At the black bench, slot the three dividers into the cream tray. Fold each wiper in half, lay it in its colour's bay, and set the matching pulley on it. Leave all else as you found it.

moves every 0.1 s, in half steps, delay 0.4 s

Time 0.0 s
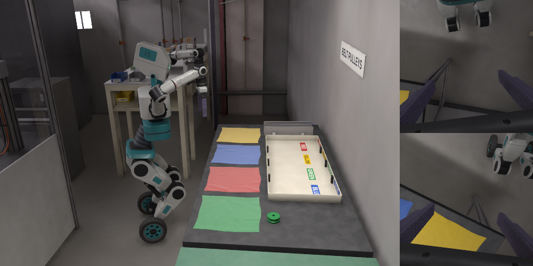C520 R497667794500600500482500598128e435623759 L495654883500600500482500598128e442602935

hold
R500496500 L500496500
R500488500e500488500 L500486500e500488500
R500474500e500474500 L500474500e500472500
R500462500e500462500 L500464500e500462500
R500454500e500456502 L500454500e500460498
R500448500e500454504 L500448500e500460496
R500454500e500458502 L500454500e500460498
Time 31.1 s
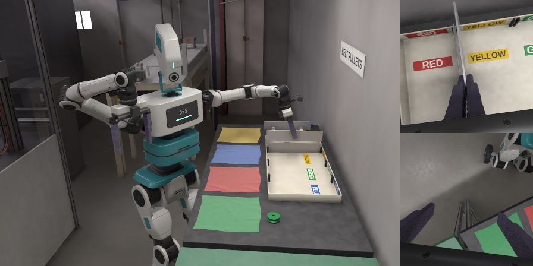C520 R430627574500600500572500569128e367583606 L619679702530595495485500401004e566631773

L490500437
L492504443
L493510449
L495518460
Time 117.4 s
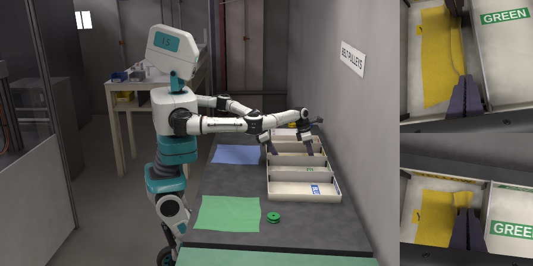C520 R634700672528596497485501401002e552631633 L592699679546588493484500401002e528640751

hold
R500500502
hold
R500500502
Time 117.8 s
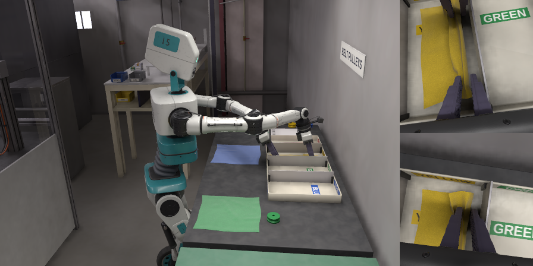C520 R634700672528596497484501401018e552631633 L592699679546588493484500401018e528640751

R500498502
L500496502
R500492500 L500492500
R500488498 L500488498
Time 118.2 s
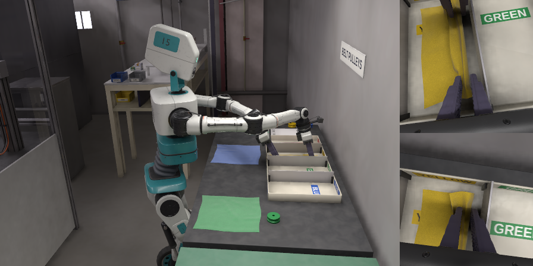C520 R634700672528596497485501401018e552631634 L592699679546588493484500401018e528640751

R500482498 L500484498
R500478498 L500478498
R498472498 L498472498
R496468498 L498468498
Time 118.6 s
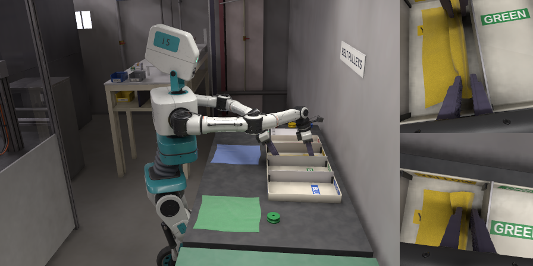C520 R634698672528596497485501401018e552631634 L592698679546588493484500401018e528640751

R496464498 L496464500
R496460502 L494460500
R490456503500500502500 L490456503
R486454505 L486454507500500502500
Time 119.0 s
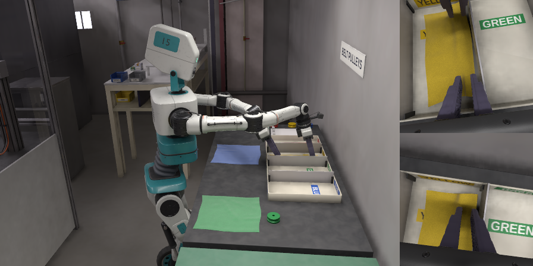C520 R634693672528596497485501401018e552629633 L592692678547588493484500401018e528637751

R481452509502500502500 L481452509
R479458511 L481456509502500502500
R488474505500500502500 L488476505
L498494502500500502500
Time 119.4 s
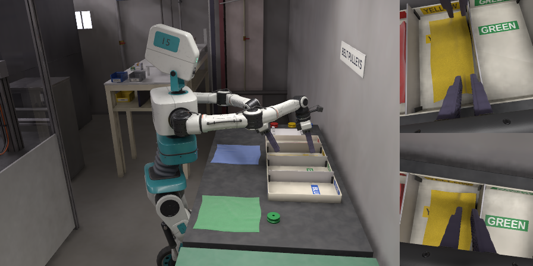C520 R632684672527596497485501401018e552624632 L590683679546588492484500401018e528633752

hold
hold
R478500493500488500503 L480500527500488504503
R457502487500474500504 L460502554500476506504
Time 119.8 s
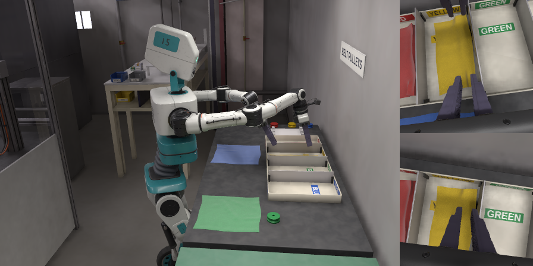C520 R629677674526596498485502401018e552620630 L587676680545589493484500401018e529628754

R447500487500470498500 L452502565500472506500
R445500490500470498506 L452502567501472508500
R442502492500470500500 L453504571501472510500
R442504494500468500500 L453504571501472510504
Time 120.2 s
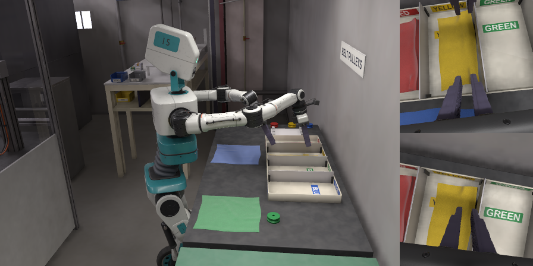C520 R626677673526597499491501400018e551620628 L584676685544590495490499400018e529628755

R440504498500468500500 L453504577499468510500
R438502500500470500504e492504473 L450506585497464510500e484466567
R438502502498470500500e480498461 L448510591497462512500e477448577
R438502504500470500500 L448508591497462512504e473464572
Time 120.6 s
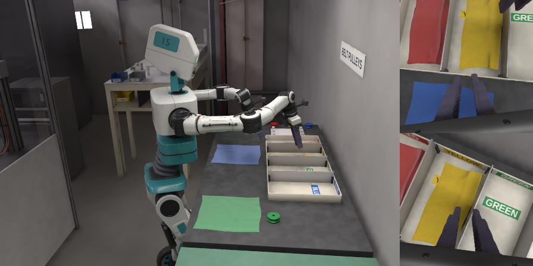C520 R614677671528596505514501401024e547621612 L574677699539592504511499401026e528629766

R435502506500470500500 L453510575497464512500e476480557
R433506510500468500503 L460512560497464512500e479478541
R429508513500466500500 L465512542495464510500e484484529
R423510517500466502500 L470514528493464508503e489498521
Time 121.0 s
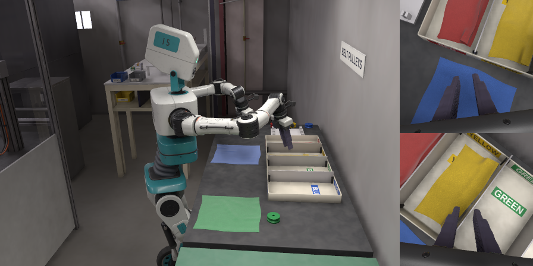C520 R600677671527596511537500407028e543622602 L564678718531595511537499407030e525624781

R416514525500466502500 L473518520494464506500e493512516
R408520530502464502503 L477522519496464506500e495514512
R404524534502464500500 L477522515496466506500
R404528534500464500500 L479524513494466504500
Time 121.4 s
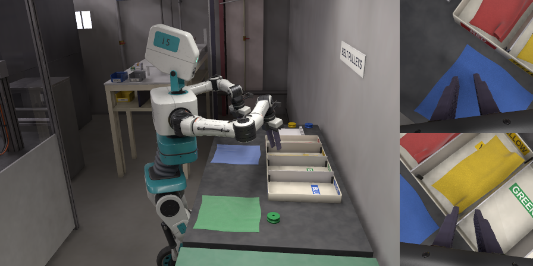C520 R585679674525595517559499419031e539623595 L555680730521597514560499420033e520620791

R405530536500464502500 L481526513494466504500
R409532536500464502500 L483528511494466506504
R420532535502464502500 L486528507496466506500
R430534532502464502504 L488528505496466504505
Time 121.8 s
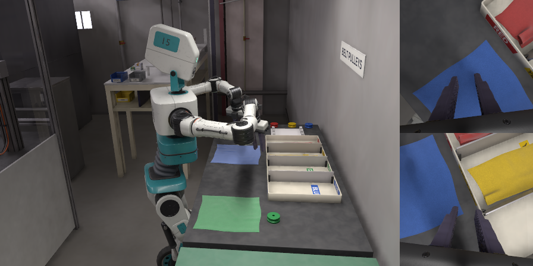C520 R565683681520595524578499438034e536625591 L550685733513598515580498440033e519623794

R444532526500464500500 L492526503494466504500
R459530521500466500500e509510511 L494528502494468504500
R475532514502478500500 L496530500496480502500
R487532511 L498532500
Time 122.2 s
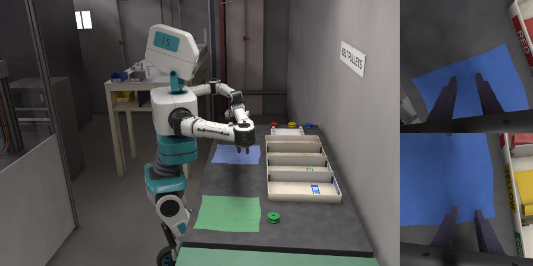C520 R546690689512595528592500461034e538628594 L547691735506599513593499463038e517627797

R489530509 L500530500
R494524506 L500524500
R498518502 L500518500
R500512500 L500512498
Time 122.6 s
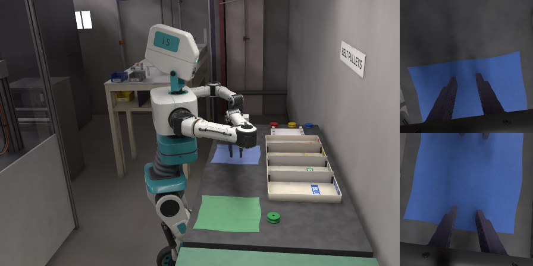C520 R538698693506595530598500481038e541631597 L545698736502599510598500481038e516631799

R500508500 L500508500
R500506500
L500504500
hold
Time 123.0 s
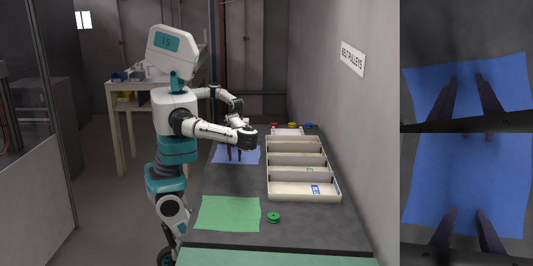C520 R537702694506595531598500481038e541634599 L545703736502599510598500481038e516634799

hold
R500508500498500502490 L500504500500500500490
hold
R500506500500500500500
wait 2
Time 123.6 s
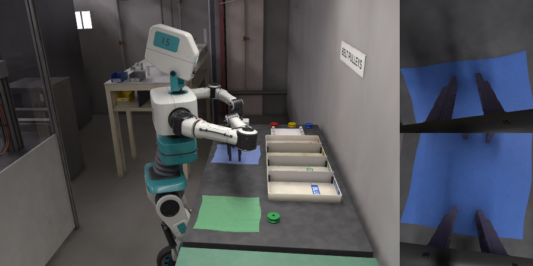C520 R537702694506595531598500481038e541635599 L545703736502599510598500480038e516634799

hold
R502506500500500500490 L502504500500500500490
hold
hold
hold
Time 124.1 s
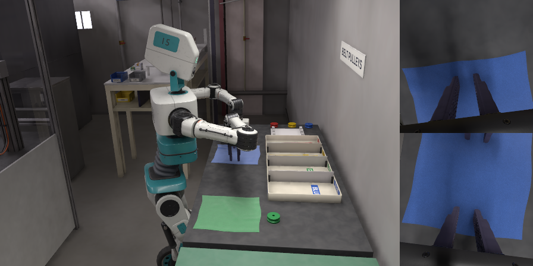C520 R537702694506595531598500481029e541635599 L545703736502599510598500480029e516635799

R502506498498502500490 L502504500500500500490
R502506498498502500490 L502504500500500500490
R502506498500500500494 L502502502500500500495
R502506498500500500494 L502502502500500500495
R502506498500500500494
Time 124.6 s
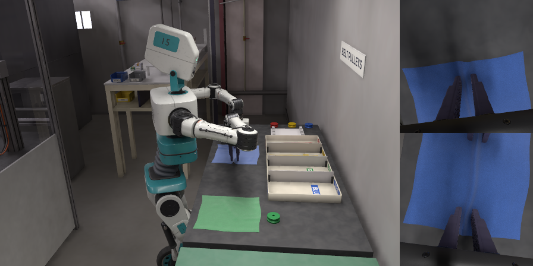C520 R537702694506595531598500481020e541635599 L545703736502599510598500480019e516635799

hold
hold
hold
hold
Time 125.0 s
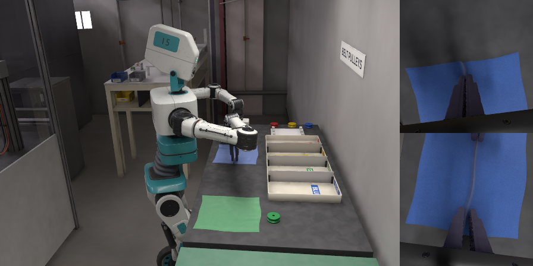C520 R537702694506595531598500481011e541635599 L545703736502599510598500480002e516635799

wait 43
R502498498 L500494500
R502488498 L500484500
R502478500 L500476500
R500470500 L500470500
R500464500 L502464500
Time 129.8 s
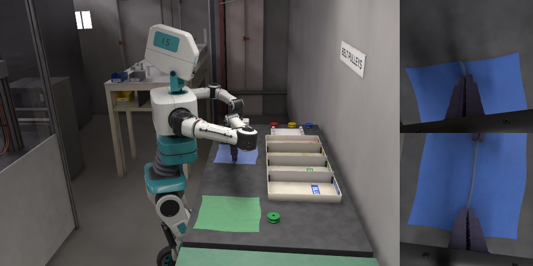C520 R537702694506595531598500481002e541635599 L545703736502599510598500480002e516635799

R502458500500502500500 L502458500
R502452498 L504452498502502498500
R502446498500502500500e498466498 L506446498502504498500
R502440500500504500500 L508442499502504498500e500458498
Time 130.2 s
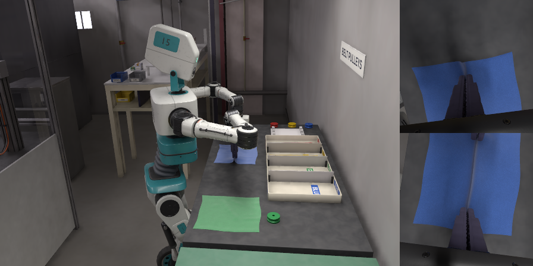C520 R537697694506595531598500481002e541633599 L545697736502599510598500480002e516632799

R504438500 L508438499500504498500e496440498
R504440500502504500500 L510440499500504496500e496446494
R506442498502504500500 L512442499502504496500e497448490
R508444499502506500500 L516444497502504496500e495444488
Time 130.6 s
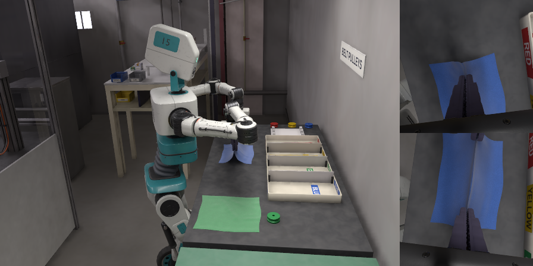C520 R538686694507595531598500479002e541627598 L546686735503599511598499479002e517627798

R510446499502506500500 L522446495502506494500e495454490
R516448497502508500500 L528448494502510494500
R522448495502510500500 L537448492502510494500e499462478
R526448496502512498500 L541448491503512492500e496452476
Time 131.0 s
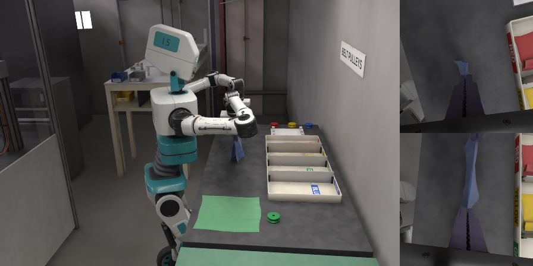C520 R539672694508594532597500476002e541620598 L549673735507599511597496476002e516615797

R524452494502512498500 L541450489503512490500e498460476
R514470497502508500500 L527470492
L510492499
hold
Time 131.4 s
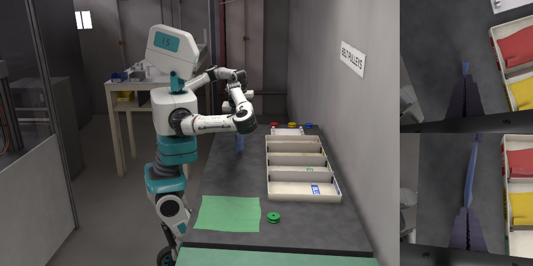C520 R543661693510594533595500469002e539615598 L556661733512599512595493469002e515605793

R500500500500500498500
hold
R500500500
L500500500
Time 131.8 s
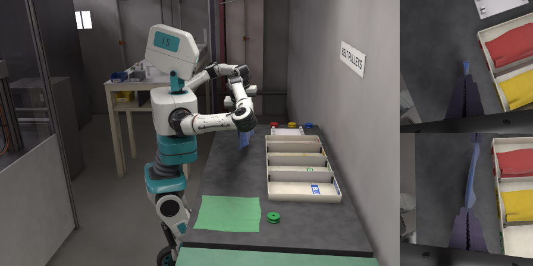C520 R545655692512594533593500465002e539612598 L560656732515598512593490465002e515600789

hold
hold
hold
R500500502
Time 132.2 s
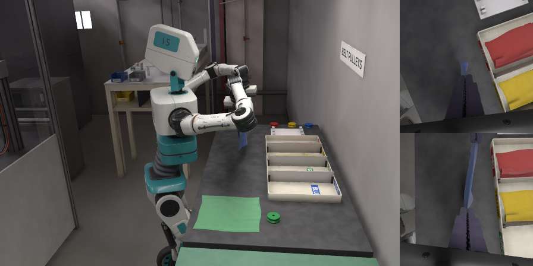C520 R545655692513593533593500464002e539612597 L560656732516598512593490465002e515600790

hold
hold
hold
hold
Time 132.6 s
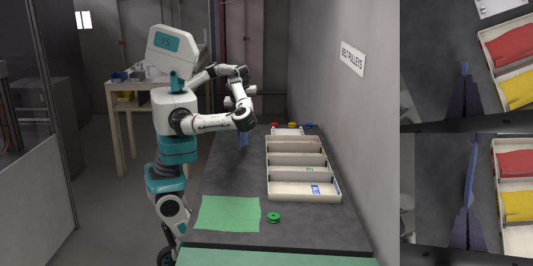C520 R545655692513593533593500465002e539612597 L560656732516598512593490465002e515600790

hold
hold
hold
hold
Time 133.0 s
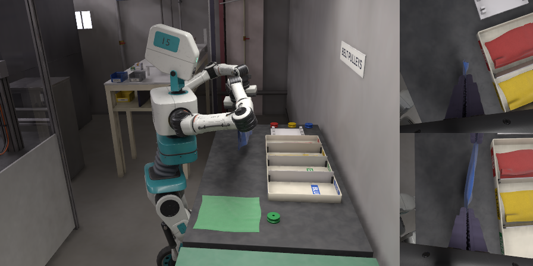C520 R545655693513593533593500465002e539612598 L560656732516598512593490465002e515600790

hold
hold
hold
hold
